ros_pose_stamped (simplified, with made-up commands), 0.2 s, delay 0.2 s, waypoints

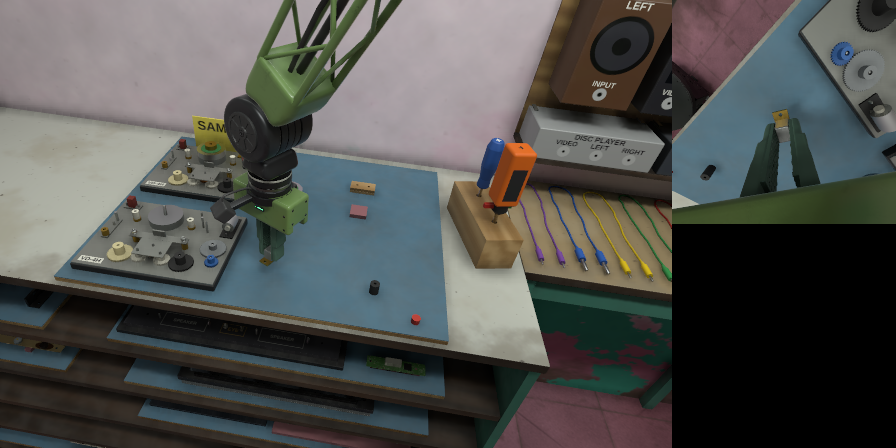R 854 160 49, 0 0 -100, 96 28 0, 15. Base. Camera 386 444 556, 58 -52 -62, -62 -78 8
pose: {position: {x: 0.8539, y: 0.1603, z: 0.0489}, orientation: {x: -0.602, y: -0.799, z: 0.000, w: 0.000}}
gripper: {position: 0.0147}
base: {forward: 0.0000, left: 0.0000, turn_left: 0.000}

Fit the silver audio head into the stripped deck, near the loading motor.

pose: {position: {x: 0.9011, y: 0.1673, z: 0.0713}, orientation: {x: -0.361, y: -0.933, z: 0.001, w: 0.001}}
gripper: {position: 0.0000}
base: {forward: 0.0000, left: -0.0001, turn_left: 0.000}
